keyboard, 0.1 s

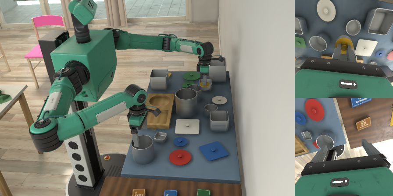R -109 868 1062, 0 100 0, -28 0 -96, 110. L 246 931 1576, 0 100 1, -20 1 -98, 18. Base. Camera 1131, -5 54 84, 100 9 0

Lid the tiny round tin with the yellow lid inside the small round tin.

L> d8 f14 s13 x18
